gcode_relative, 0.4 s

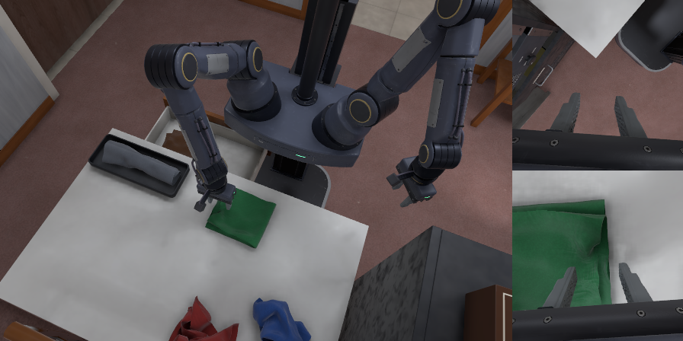R 387 -136 832, 0 6 -100, 0 -100 -6, 55. L 244 364 1023, 0 0 -100, -82 -57 0, 45. Base. Camera 800 98 1940, -45 -13 -88, -36 93 5

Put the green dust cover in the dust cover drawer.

T1 G91 G1 X0.5 Y-0.5 Z-13.9
